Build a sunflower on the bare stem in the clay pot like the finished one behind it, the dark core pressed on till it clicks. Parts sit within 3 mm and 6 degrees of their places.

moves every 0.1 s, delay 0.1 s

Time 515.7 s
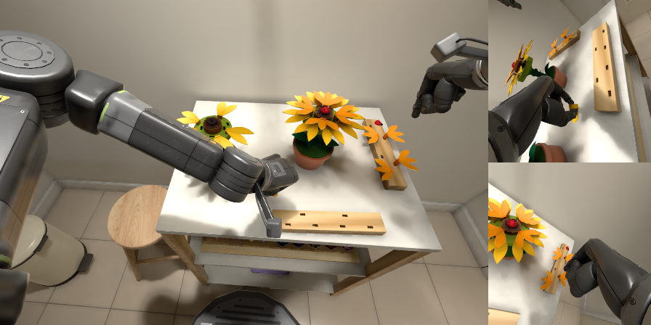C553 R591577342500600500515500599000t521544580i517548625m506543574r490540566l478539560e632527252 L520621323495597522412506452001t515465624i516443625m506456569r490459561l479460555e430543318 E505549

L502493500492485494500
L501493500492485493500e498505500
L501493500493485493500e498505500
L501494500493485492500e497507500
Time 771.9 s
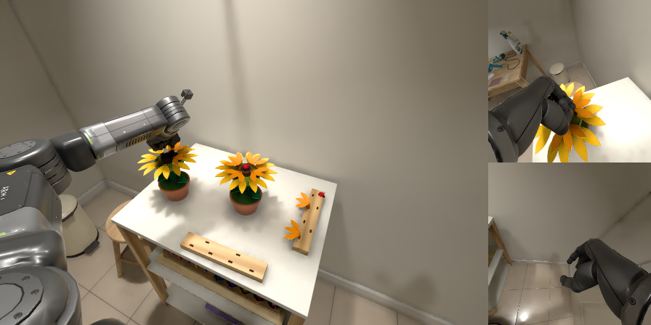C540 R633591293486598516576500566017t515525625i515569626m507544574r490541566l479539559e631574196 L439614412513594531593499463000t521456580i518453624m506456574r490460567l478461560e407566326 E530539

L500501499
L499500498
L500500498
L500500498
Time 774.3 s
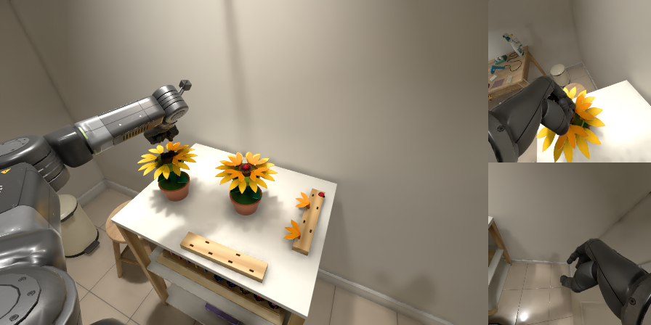C540 R633591293486598516576500566017t515525625i515569626m507544574r490541566l479539559e631574196 L439606412514594531593499463000t521456580i518453624m506456574r490460567l478461560e406564326 E530539

L489470498e495492497
L485468497e493490496
L483473498e493490496
L485480499e494496495
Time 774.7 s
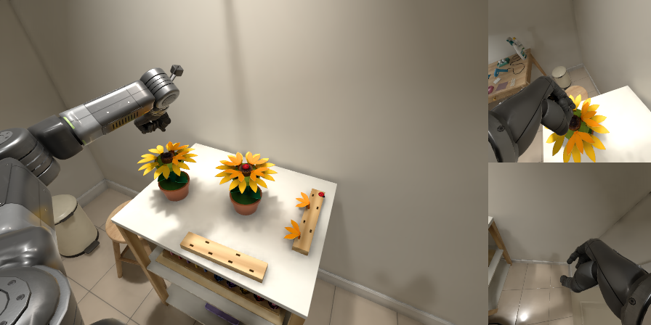C540 R633591293486598516576500565017t515525625i515569626m507544574r490541566l479539559e631574196 L434594411513594531593499463000t521456580i518453624m506456574r490460567l478461560e404560325 E530539

L491489500e497499497
Le498499498
hold
hold
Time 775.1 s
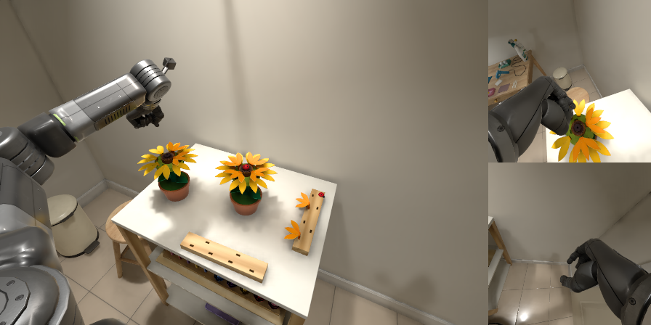C540 R633592293486598516576500566017t515525625i515569626m507544574r490541566l479539559e631574196 L431591412514594531593499463000t521456580i518453624m506456574r490460567l478461560e403559323 E530539

hold
B500502501
B501508504
B502517509
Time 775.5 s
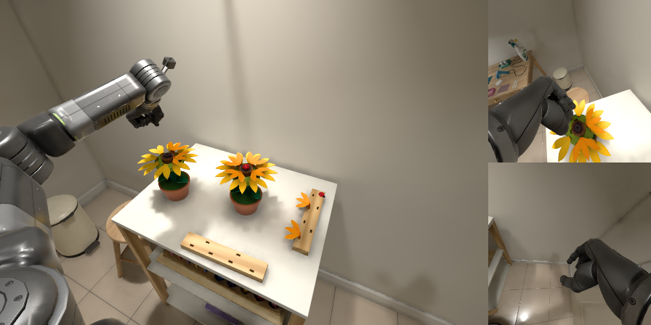C540 R633591293486598516576500566017t515525625i515569626m507544574r490541566l479539559e631574196 L431591412513594531593499463000t521456580i518453624m506456574r490460567l478461560e403559324 E530539

B504527514
B505536518
B505543522
B505550526
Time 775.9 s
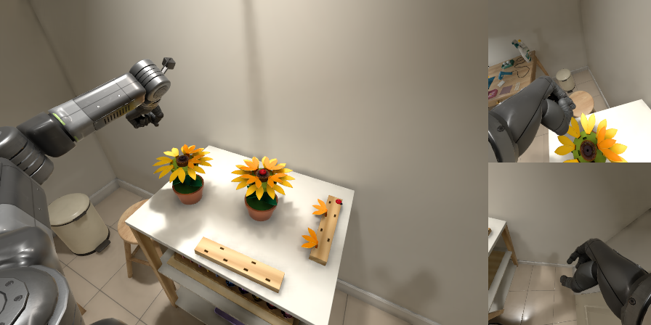C540 R633591293486598516576500566017t515525625i515569626m507544574r490541566l479539559e632574194 L430591412513594531593499463000t521456580i518453624m506456574r490460567l478461560e404559323 E530539

B506555529
B507559531
B507561532
B506563533
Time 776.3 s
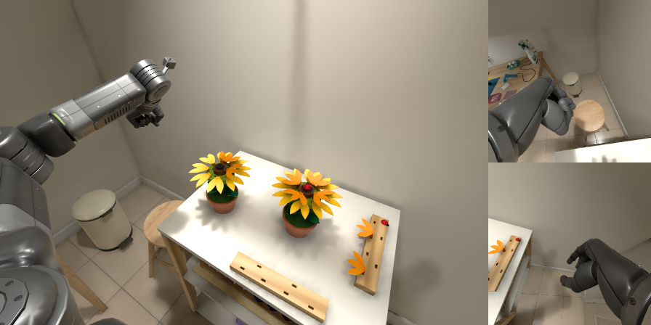C540 R633591293486598516576500566017t515525625i515569626m507544574r490541566l479539559e633574192 L431591412513594531593499463000t521456580i518453624m506456574r490460567l478461560e406559323 E530539

B506564533
B507562532
B507560531
B506555529
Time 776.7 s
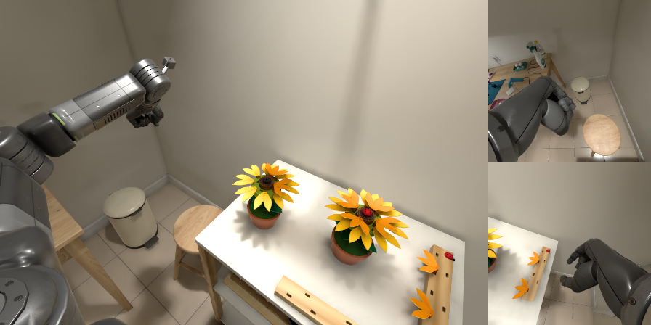C540 R633591293486598516576500566017t515525625i515569626m507544574r490541566l479539559e633574192 L431591411514594531593499463000t521456580i518453624m506456574r490460567l478461560e407559322 E530539

B505549526
B505543523
B504536519
B503528515
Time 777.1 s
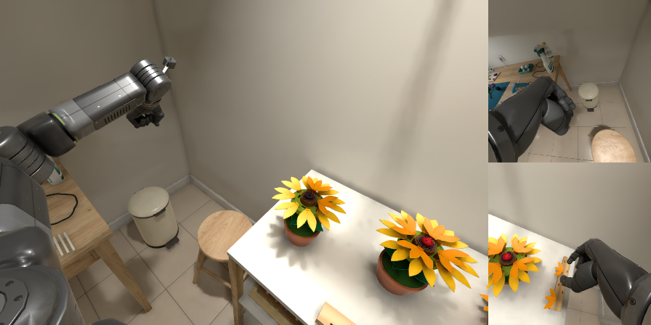C540 R634591292486598516576500566017t515525625i515569626m507544574r490541566l479539559e633574193 L431591411514594531593498463000t521456580i518453624m506456574r490460567l478461560e406559322 E530539

B502519510
B502510505
hold
hold
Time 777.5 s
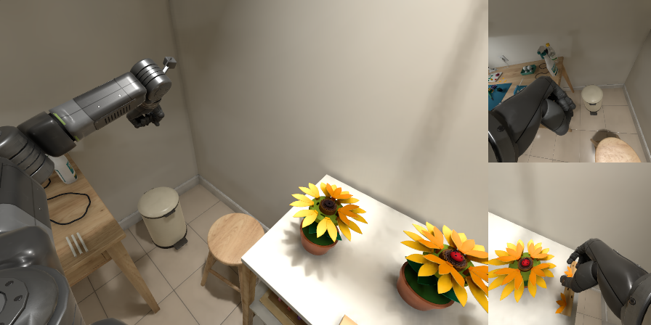C540 R634591292487598516576500565017t515525625i515569626m507544574r490541566l479539559e632574194 L432591411514594531593498463000t521456580i518453624m506456574r490460567l478461560e404559323 E530539

hold
hold
hold
hold
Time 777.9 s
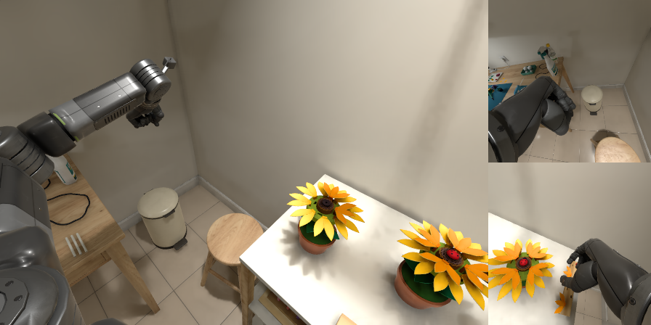C540 R633591293486598516576500565017t515525625i515569626m507544574r490541566l479539559e631574196 L431591412513594531593499463000t521456580i518453624m506456574r490460567l478461560e402559324 E530539

hold
hold
hold
E497500
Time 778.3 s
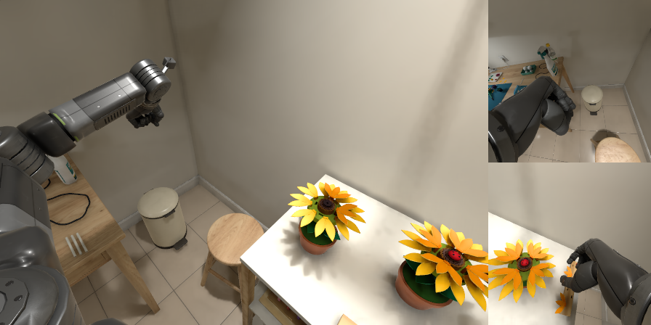C540 R633591293486598516576500566017t515525625i515569626m507544574r490541566l479539559e631574196 L431591412514594531593499463000t521456580i518453624m506456574r490460567l478461560e403559323 E530539

E480500
E450500
E415500
E387500
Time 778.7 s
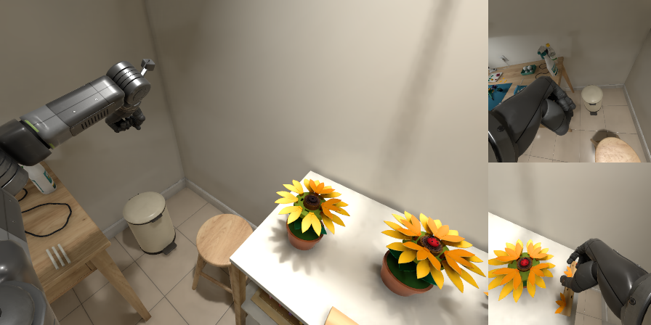C540 R625591307485598514568500574017t515525625i515569626m507544574r490541566l479539559e634574211 L411591402510594532597499474000t521456580i518453624m506456574r490460567l478461560e393559312 E523539

E373500
E377500
E398500
E433500
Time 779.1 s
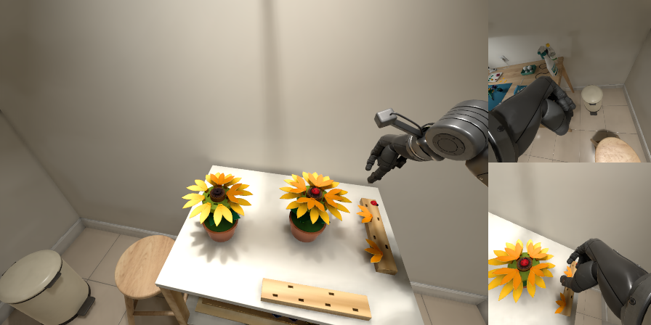C540 R571591358480598505523500597017t515525625i515569626m507544574r490541566l479539559e626574278 L337591336493594533597499525000t521456580i518453624m506456574r490460567l478461560e366559248 E494539

hold
hold
hold
hold
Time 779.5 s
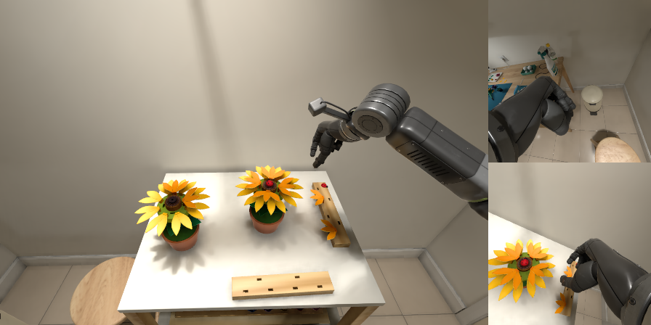C540 R548591368479598501506500600017t515525625i515569626m507544574r490541566l479539559e616574299 L321591306487594531591499541000t521456580i518453624m506456574r490460567l478461560e365559224 E484539

hold
hold
R519507493500499501500
R538517486500498502500
R548527482500498503500
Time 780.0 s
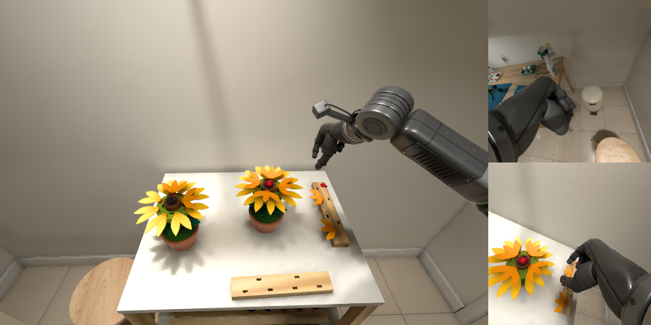C540 R552593366479598501505500600017t515525625i515569626m507544574r490541566l479539559e618573296 L321591306487594531591499541000t521456580i518453624m506456574r490460567l478461560e365559224 E484539

R545534482500498503500
R537542485500498503500
R529548487500498503500
R521552490500498503500
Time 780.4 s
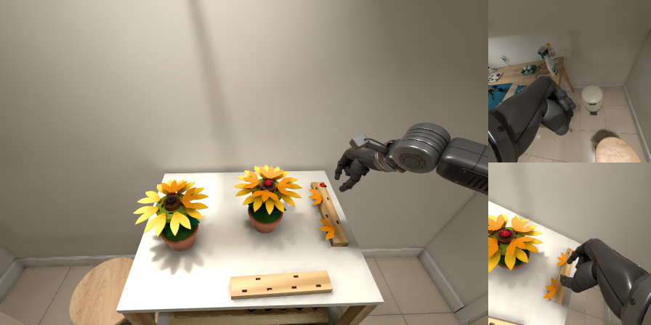C540 R568609360475597500502500600017t515525625i515569626m507544574r490541566l479539559e630556277 L321591306487594531591499541000t521456580i518453624m506456574r490460567l478461560e364559225 E484539

R516555492501497503500
R510555495
R506554496500499502500
R501546497
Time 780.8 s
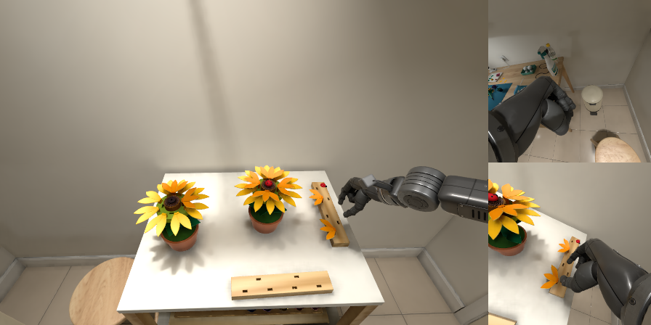C540 R574631357471596500499500600017t515525625i515569626m507544574r490541566l479539559e632552274 L321591306487594531591499541000t521456580i518453624m506456574r490460567l478461560e365559224 E484539

R499537498
R498527499
R498520499
R498512500
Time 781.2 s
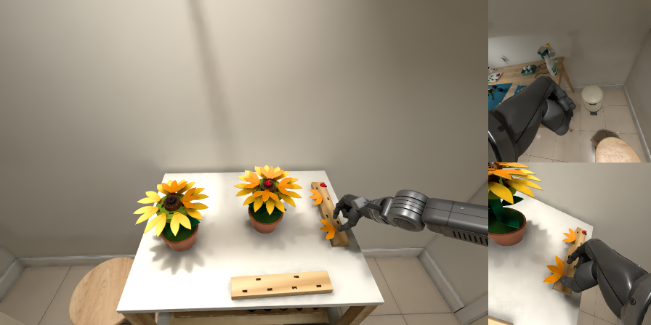C540 R574645356471596499499500600017t515525625i515569626m507544574r490541566l479539559e630562277 L321591306487594531591499541000t521456580i518453624m506456574r490460567l478461560e365559224 E484539

R499504500
hold
hold
R500499500500499500500
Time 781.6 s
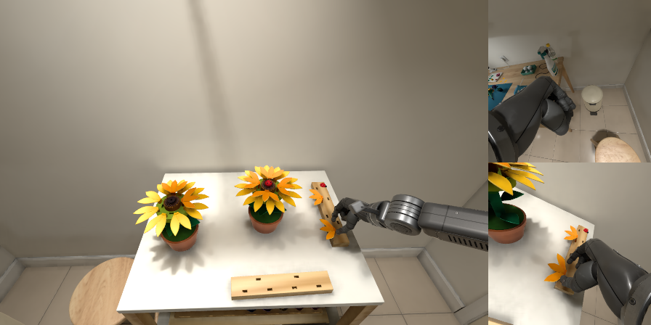C540 R573648356471596499499500600017t515525625i515569626m507544574r490541566l479539559e630564277 L321591306487594531591499541000t521456580i518453624m506456574r490460567l478461560e365559224 E484539

hold
hold
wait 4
R500499501
hold
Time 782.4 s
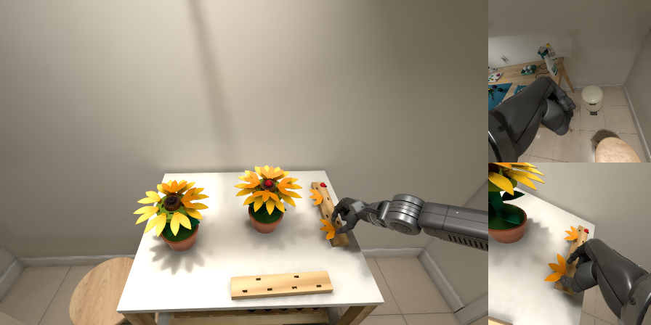C540 R573648356471596499498500600017t515525625i515569626m507544574r490541566l479539559e630564277 L321591306487594531591499541000t521456580i518453624m506456574r490460567l478461560e365559224 E484539

hold
hold
R502503501
R503508502
R503514502
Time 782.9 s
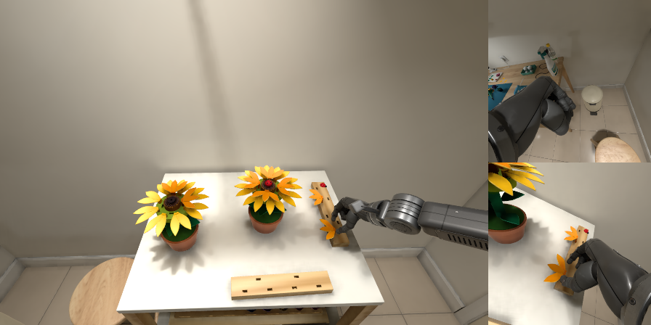C540 R574648357471596499498500600017t515525625i515569626m507544574r490541566l479539559e630564277 L321591306487594531591499541000t521456580i518453624m506456574r490460567l478461560e365559224 E484539

R501516501
R500513500
R500509500
R501504500
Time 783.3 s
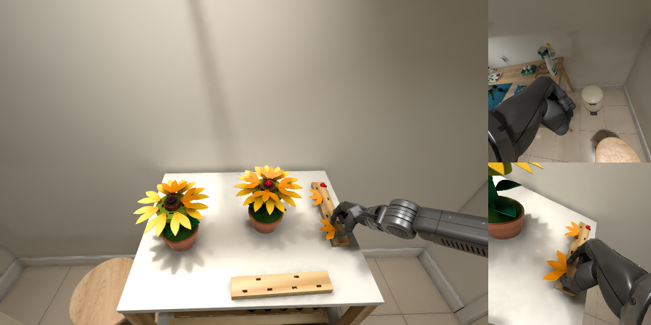C540 R574654357470596499498500600017t515525625i515569626m507544574r490541566l479539559e629569278 L321591306487594531591499541000t521456580i518453624m506456574r490460567l478461560e365559224 E484539

hold
hold
Rt500504500i500496500
R500500500t500510500i500490500
Rt500503499i500496499
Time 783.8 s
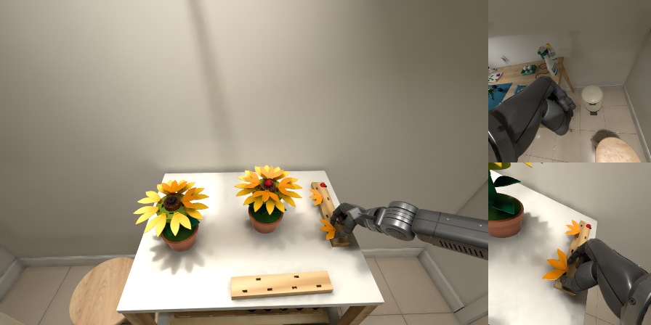C540 R574655357471596499498500600016t515525625i515568626m507544574r490541566l479539559e629569278 L321591306487594531591499541000t521456580i518453624m506456574r490460567l478461560e365559224 E484539

Rt500503499i500496499m500500499r500500499l500500499
Rt500504500i501495500m500500501r499500500l501500500
Rt500503500i500496500
Rt500503500i500496500r500500501l500500501
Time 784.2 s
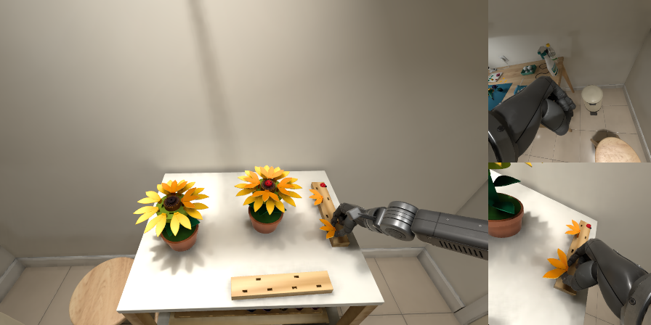C540 R574655357471596499498500600006t515532624i516561625m507544574r490541565l479539559e629570278 L321591306487594531591499541000t521456580i518453624m506456574r490460567l478461560e365559224 E484539

hold
Rt500501500m500500498r500500499l500500499
Ri501497499r500500498
Rt500502499m500500498
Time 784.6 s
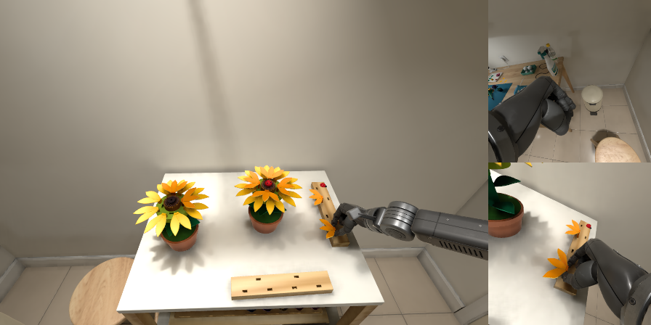C540 R574655357471596499498500600003t515533624i516558626m507544574r490540566l478539560e629570278 L321591306487594531591499541000t521456580i518453624m506456574r490460567l478461560e365559224 E484539

Rl500500499
Rm500500499r500500499
hold
hold
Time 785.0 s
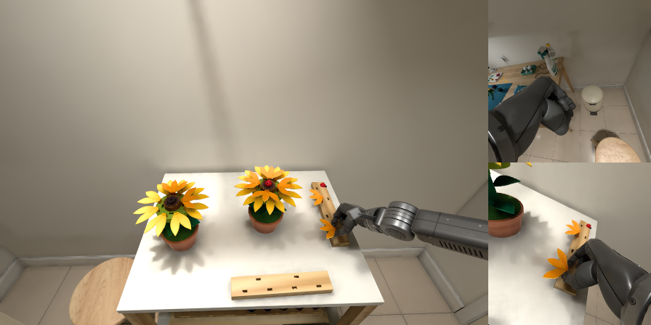C540 R574655357471596499498500600003t515533624i516557625m507544572r490540564l478539558e629570278 L321591306487594531591499541000t521456580i518453624m506456574r490460567l478461560e365559224 E484539

R501499499501500505500
R502498499502499508500
R503495499502500507500
R502491500501500503500
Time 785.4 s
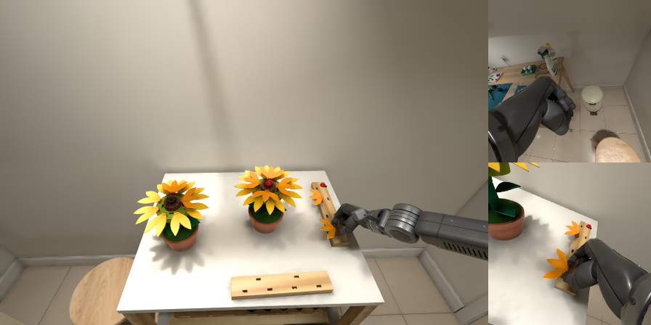C540 R574655357464593500497498600003t515533624i516557625m507544572r490540564l478539558e629569277 L321591306487594531591499541000t521456580i518453624m506456574r490460567l478461560e365559224 E484539

R500486500
R500481500
R500472501499500499500
R499462502
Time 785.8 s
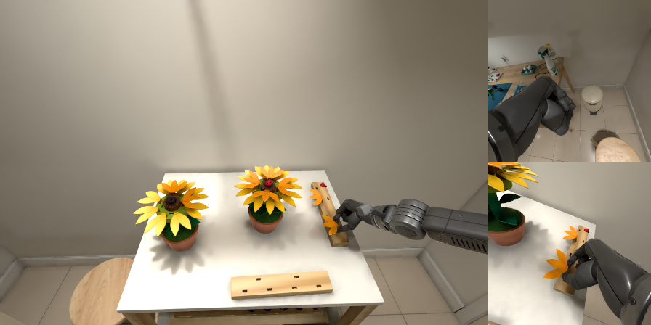C540 R575649357463593501498498600003t515533624i516557625m507544572r490540564l478539558e630564277 L321591306487594531591499541000t521456580i518453624m506456574r490460567l478461560e365559224 E484539

R497452504499499498500
R494445504498497497500
R489443504498494497500
R484444503498491498500
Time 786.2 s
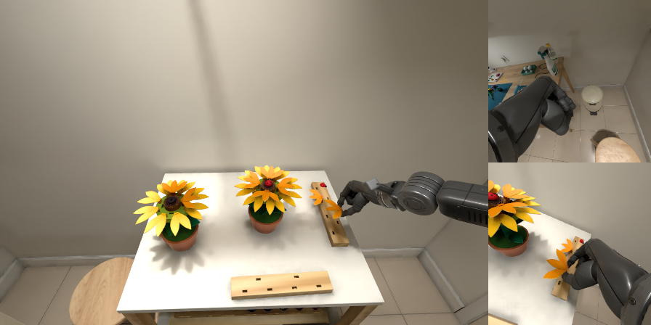C540 R573629358466594498495500600003t515533624i516557625m507544572r490540564l478539558e631555275 L321591306487594531591499541000t521456580i518453624m506456574r490460567l478461560e365559224 E484539

R478447502499487498500
R473449502499483497500
R468453501499481497500
R464458500499480498500e488534526
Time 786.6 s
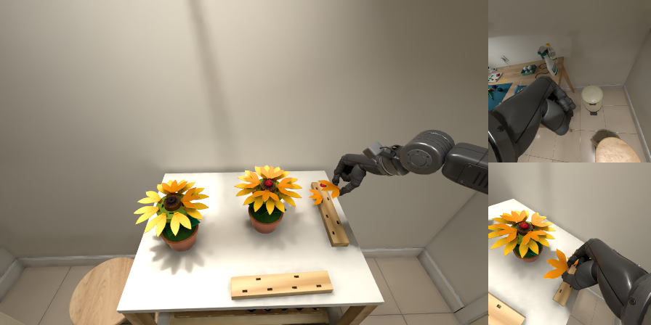C540 R564608359471595491476502597003t515533624i516557625m507544572r490540564l478539558e631555276 L321591306487594531591499541000t521456580i518453624m506456574r490460567l478461560e365559224 E484539

R459463499500480498500e481535534
R455467499500480498500e473533542
R452472498500480498500
R449476496500480499500
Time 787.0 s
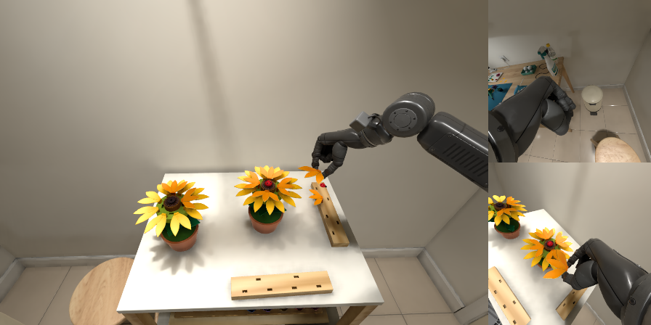C540 R547593358477596483450503587003t515533624i516557625m507544572r490540564l478539558e624568289 L321591306487594531591499541000t521456580i518453624m506456574r490460567l478461560e365559224 E484539

R447480495501480499500
R446485495501481499500
R445489494501481500500
R445492493501480500500
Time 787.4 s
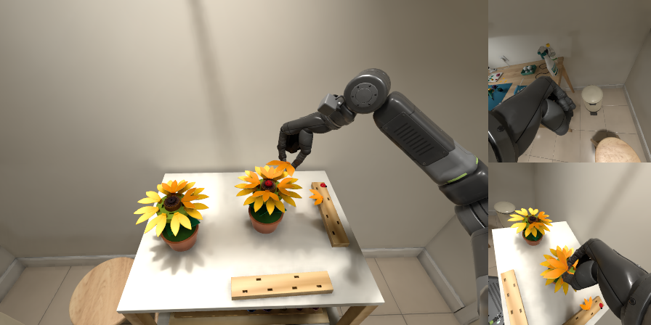C540 R525586356485596479428504569003t515533624i516557625m507544572r490540564l478539558e608575307 L321591306487594531591499541000t521456580i518453624m506456574r490460567l478461560e365559224 E484539

R445496493501480501500
R444499493501480501500
R445503492501481502500
R445505492501481502500
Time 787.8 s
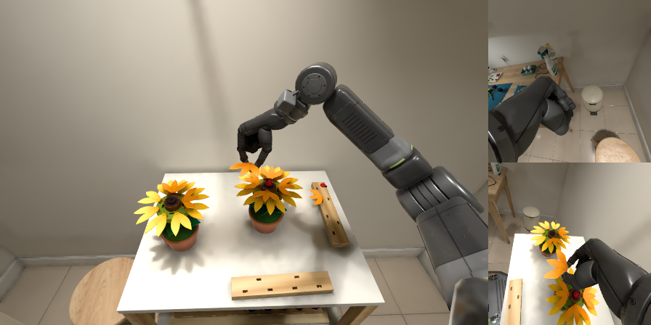C540 R503585354491597476411503546003t515533624i516557625m507544572r490540564l478539558e589577319 L321591306487594531591499541000t521456580i518453624m506456574r490460567l478461560e365559224 E484539

R446509492500480502500
R447511492500480502500
R448515493500481502500
R450518493500482502500
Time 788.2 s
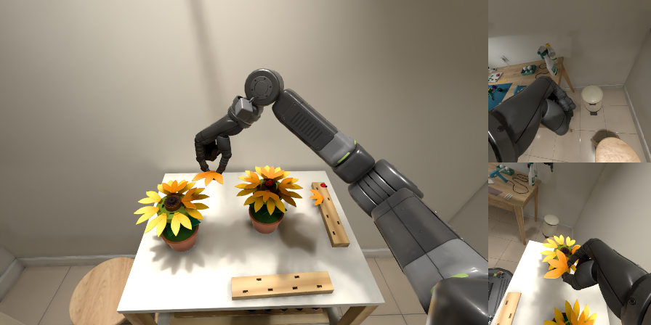C540 R480589351495596474402501519003t515533624i516557625m507544572r490540564l478539558e569579326 L321591306487594531591499541000t521456580i518453624m506456574r490460567l478461560e365559224 E484539

R455521494499483503500
R461522495499486503500
R467524496499490502500
R473524497499493502500
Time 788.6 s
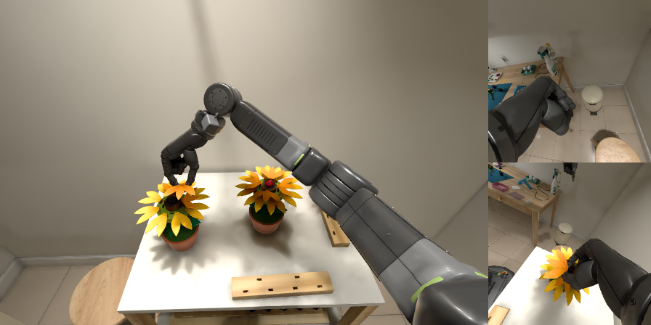C540 R462598348499596472400498497002t515533624i516557625m507544572r490540564l478539558e550580326 L322591306487594531591499541000t521456580i518453624m506456574r490460567l478461560e366559224 E484539

R480523498499496502500
R486520499
R491517499
R495513500500500501500
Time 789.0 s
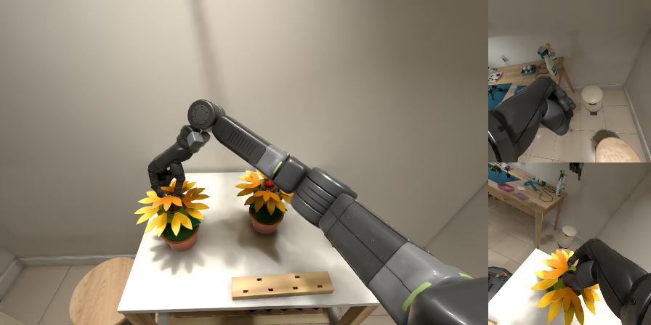C540 R454607348499595470400496492002t515533624i516557625m507544572r490540564l478539558e540582324 L322591306487594531591499541000t521456580i518453624m506456574r490460567l478461560e366559224 E484539

R498507499
hold
R502499499500500500500
hold
hold
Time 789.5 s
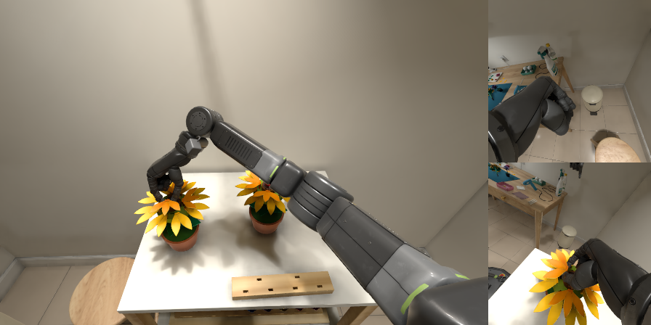C540 R453610348498595470400496492002t515533624i516557625m507544572r490540564l478539558e539584324 L322591306487594531591499541000t521456580i518453624m506456574r490460567l478461560e366559224 E484539

hold
hold
hold
Rt501502500i500499500
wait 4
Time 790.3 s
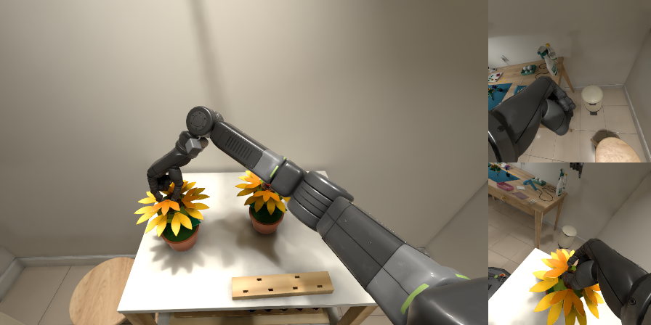C540 R453610348498595470400496492002t516533624i516558626m507544572r490540564l478539558e539584324 L322591306487594531591499541000t521456580i518453624m506456574r490460567l478461560e366559224 E484539

hold
R502498499e501496502
hold
hold
hold
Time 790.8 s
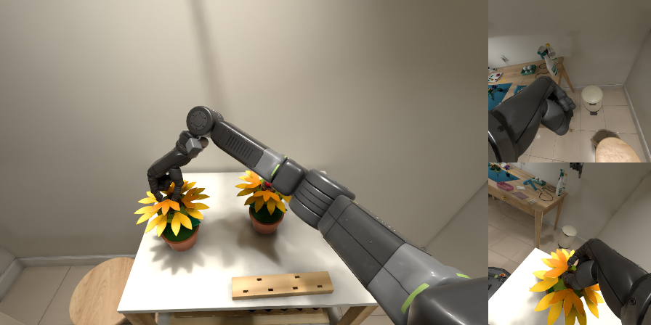C540 R453610348498595470400496492002t516533624i516558626m507544572r490540564l478539558e540583324 L322591306487594531591499541000t521456580i518453624m506456574r490460567l478461560e366559224 E484539

R502501499498501501500
R502503499496501501500
R502506500
R501506500
